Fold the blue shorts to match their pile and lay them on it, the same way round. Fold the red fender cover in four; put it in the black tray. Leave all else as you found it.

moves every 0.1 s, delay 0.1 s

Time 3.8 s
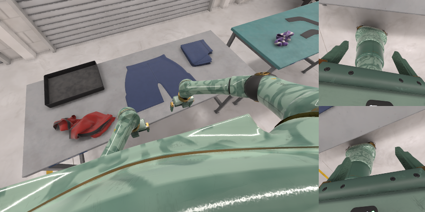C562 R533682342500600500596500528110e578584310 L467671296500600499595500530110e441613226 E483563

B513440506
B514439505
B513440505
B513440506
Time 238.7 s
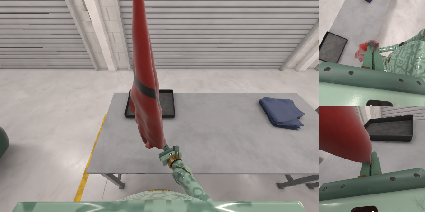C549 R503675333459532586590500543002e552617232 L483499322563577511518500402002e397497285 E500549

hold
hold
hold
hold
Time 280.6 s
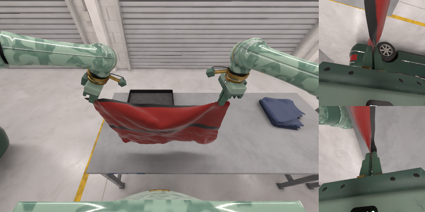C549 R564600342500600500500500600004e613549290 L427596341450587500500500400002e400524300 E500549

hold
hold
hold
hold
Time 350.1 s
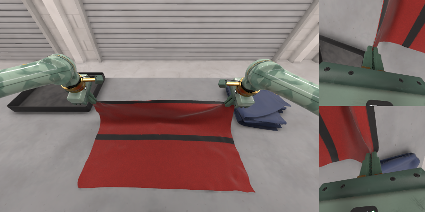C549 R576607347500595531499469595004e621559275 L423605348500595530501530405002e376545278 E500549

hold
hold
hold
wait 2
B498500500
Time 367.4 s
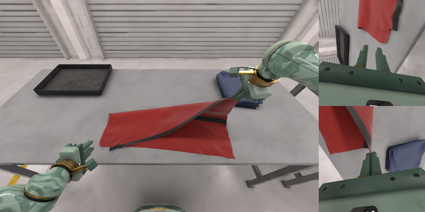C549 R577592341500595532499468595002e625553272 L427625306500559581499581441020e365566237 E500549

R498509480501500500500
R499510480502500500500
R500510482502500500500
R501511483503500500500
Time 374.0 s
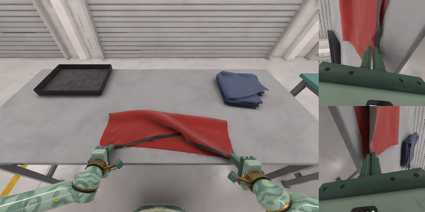C549 R580643303499559581500419559002e633565239 L441645312499559581501581441006e379590240 E500549

L492501500
L492501500
L492501500
L492502500
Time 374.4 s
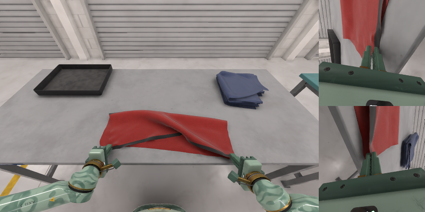C549 R580643303499559581500419559002e633565239 L438645312500558581501581442006e377588240 E500549

L492501500
L491501500
L492502500
L492502500
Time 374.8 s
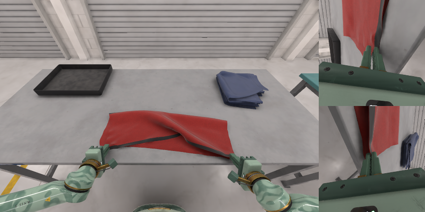C549 R580643303499559581500419559002e633565239 L435644313500558581501581442006e375585239 E500549

L491501500
L491502500
L492502500
L492502499
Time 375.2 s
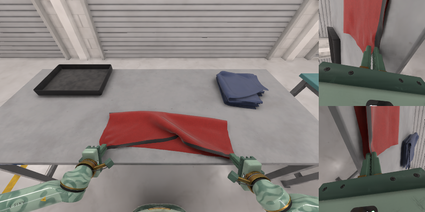C549 R580643303499559581500419559002e633565239 L432644313500558581501581442006e373583239 E500549

L492502500
L492502500
L491502500
L491502500
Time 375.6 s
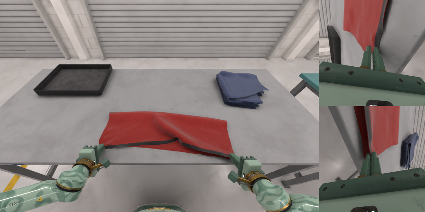C549 R580643303499559581500419559002e633565239 L429644313500558581501581442006e372581239 E500549

L492502499
L493502499
hold
hold
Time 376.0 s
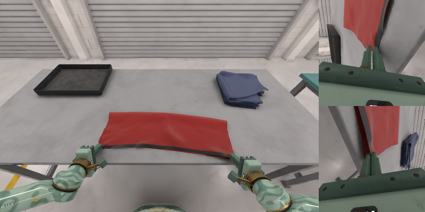C549 R580643303499559581500419559002e633565239 L426644313500558581501581442006e370578238 E500549

hold
hold
R500500500500500500510 L499502500499499500500
L499502500498499501506
R500499500
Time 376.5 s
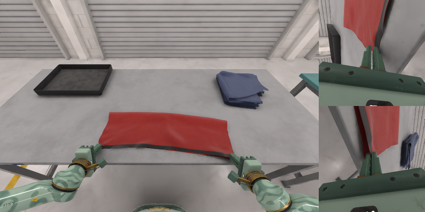C549 R580643303499559581500419559013e633565239 L426644313499558581501581442006e370578238 E500549

R499498500 L499503498
R499496497 L499501498
R500494494 L499499499499500500503
R501493490500500499503 L499492499
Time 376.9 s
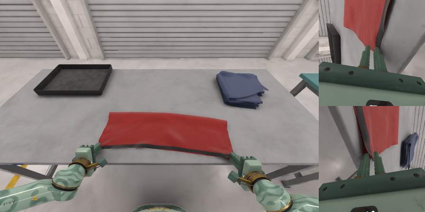C549 R580642302499559581500419559012e633564239 L426644313499559581500581441011e370578238 E500549

R500492488500500499508 L499485499500500500507
R500491487 L500480500
R500491489 L500479500
R500495493 L500486500
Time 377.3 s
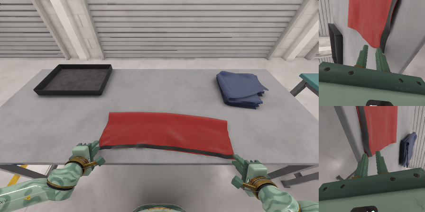C549 R580639297499559581499419559020e634561237 L426638313499559581500581441020e369575238 E500549

hold
hold
hold
hold
R500496506498503502522 L503495501498501501522
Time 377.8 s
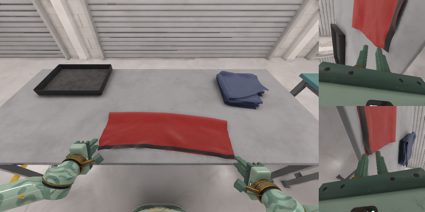C549 R580638295499559581499419559020e635560236 L426635313499559581500581441020e368573238 E500549

R499492512494505504500 L506489503496503501500
R496489518491507506500 L510484506494505502500
R493487521490509507500 L513483508493506503500
R489489520489510507500 L516487509492507504500
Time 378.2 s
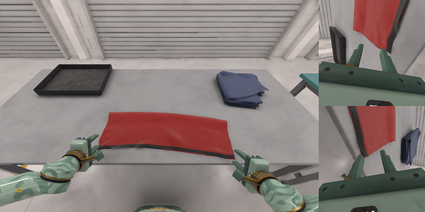C549 R580635300501565576508424565042e635558238 L428631314501563577496577437042e367572241 E500549

R485493518488509507500 L518493510491508505500
R479497516488509508500 L519497510490509505500
R475498516488510508500 L520499511489510505500
R470499516488510507500 L522500512488510505500
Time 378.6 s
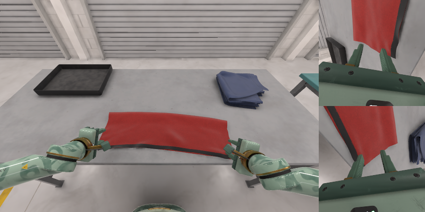C549 R573632309503577563526438574042e632564245 L435627319504573568484567428042e370575248 E500549

R465499516488509507500 L523500512488510505500
R463499515488509507500e473526537 L524500513488510506500
R461499514488510508500 L524500513488510506500
R461499512488510508500 L524500512488510505500
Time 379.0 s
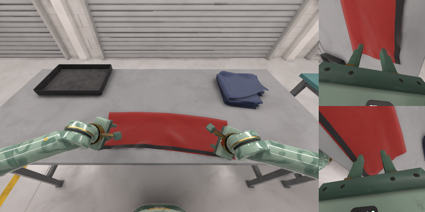C549 R558631316502588548543456579042e622576259 L445627324507585552467552421042e378580262 E500549

R461498509488509507500 L524500512488510505500
R462498507489509507500 L523500513488510506500
R464498505490508507500 L522501512488510506500
R464497502491508506500 L522501511488510506500
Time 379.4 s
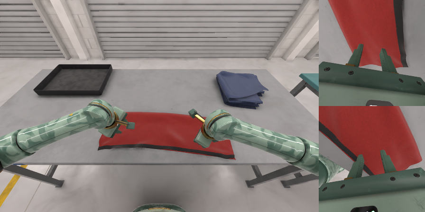C549 R541631320498595532558475577042e608584273 L456628330506594535451533419042e390581276 E500549

R464497499491508506500 L522500512488510506500
R464498497491507506500 L521500512488510505500
R463498495491507506500 L522500512488510505500
R463497493491507506500 L522501512488510506500
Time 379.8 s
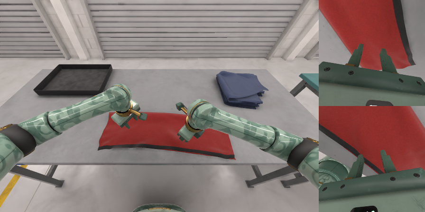C549 R526630320492598518569492572042e596586283 L465628336502599516437513424042e403579289 E500549

R463497491492507506500 L521500512488510506500
R465498490492506505500 L519500511489509505500
R469498490493506505500 L517500510491508504500
R476498491495505504500 L513500508493507503500
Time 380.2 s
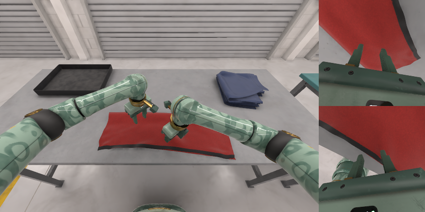C549 R509629317486599507576507565042e584587289 L475629341495600497426494433042e420575299 E500549

R483498493496503503500 L510500505496505503500
R491499496 L505500502498502501500
hold
hold
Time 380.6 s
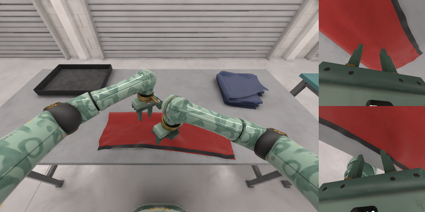C549 R502629314482598501579514560042e579588290 L479629344491599490421486440042e430573301 E500549

hold
hold
B501500494
B504500484
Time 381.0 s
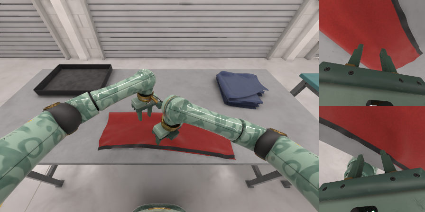C549 R502629314482598502579514560042e579588290 L479629344491599490421487440042e430573301 E500549

B507499472
B510498460
B512498450
B514498442
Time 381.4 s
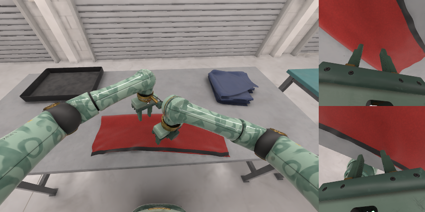C549 R502629314482598502579514560042e579588290 L479629344491599490421487440042e430573301 E500549

B516498435
B517498429
B518497425
R500499499 B518497423
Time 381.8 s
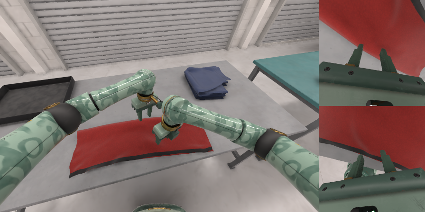C549 R502629314482598502579514560042e579588290 L479629344491599490421487440042e430573301 E500549

B518497423
B518497425
B518497429
B516498434
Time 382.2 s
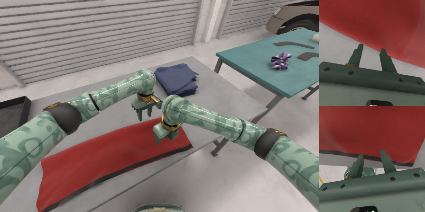C549 R502629314481598502579514560042e579588290 L479629344491599490421487440042e430573301 E500549

B514498441
B512498449
B510499459
B508499469
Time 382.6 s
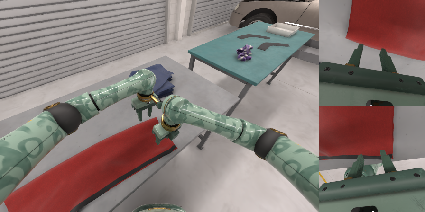C549 R502629314481598502579514560042e579588290 L479629344491599490421486440042e430573301 E500549

B505499481
L500499499 B502500492
hold
hold
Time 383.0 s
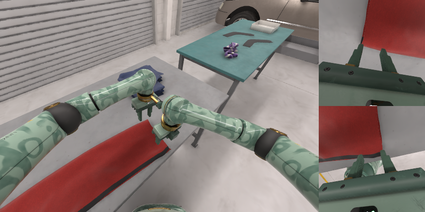C549 R502629314481598501579514560042e578588290 L479629344491599490421486440042e430573301 E500549

hold
hold
R503505499499500499500 L504505498
R505512499498501498500 L508511496500501500500
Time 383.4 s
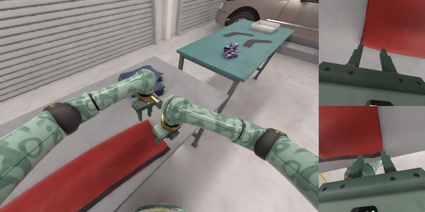C549 R502629314481598502579514560042e579588290 L479629344491599490421487440042e430573301 E500549

R507519498496501497500 L510518496500502500500
R507522498496501497500 L509522497500503501500
R504523499 L505522498
R501521499499501499500 L502520498
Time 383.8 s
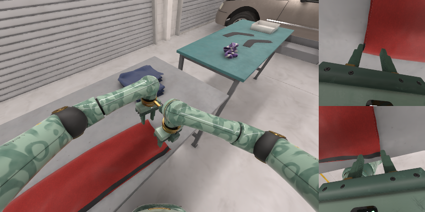C549 R504636314485599497580514558042e579590288 L483636342490599490420486442042e435576300 E500549

R500517499 L500516499501500499500
R500512500500500500500 L500512500
L500506500
hold
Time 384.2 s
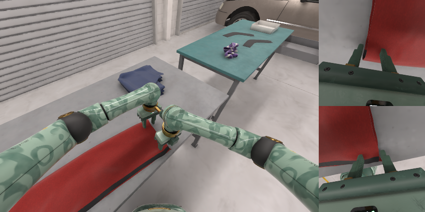C549 R505644314486599496581514558042e578593286 L483644342490599490419486442042e437579298 E500549

hold
R500500499
hold
R500501500 L500501500
R500502500 L500503500
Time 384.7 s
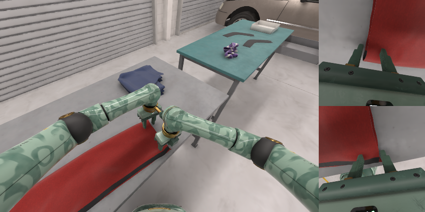C549 R505644314486599496581514558042e578593286 L483644342490599490419486442042e437580298 E500549

R500503499 L500503499
R500503499 L500503499
R500503500 L499503500
R500503500 L500503500
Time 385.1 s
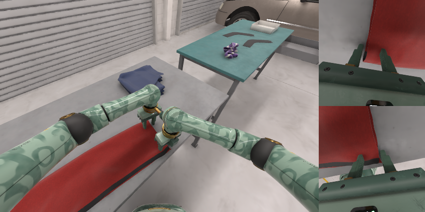C549 R505646314486599496581514558042e578593285 L483646342490599490419487442042e437580298 E500549

R500503499 L500503499
R500503499 L500503499
R500500499 L500498500
hold
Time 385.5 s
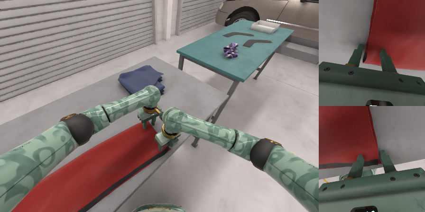C549 R505647314486599496581513558042e577594285 L483647342490599491419487442042e437581298 E500549

hold
hold
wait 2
R500500500501500500500 L500501499
R500501500502500499500 L499503499502500499500
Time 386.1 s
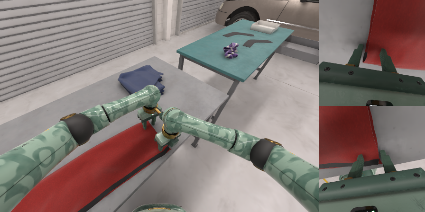C549 R505647314486599496581514558042e577594285 L483647342490599490419486442042e437580298 E500549

R500502500503500498500 L499504499503500498500
R500502500502500497500 L499504499502500497500
R500502500501500498500 L499503499501500498500
hold
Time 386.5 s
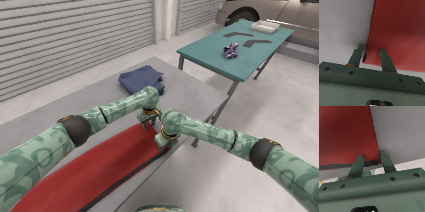C549 R505647314489599499581509558042e577594285 L483647342493600494419491442042e435582297 E500549

R499501500500500500496 L499503499499499501496
R499502499 L498503499
R498502498500499501497 L497503498499500501492
R497502498499499501500 L496503498
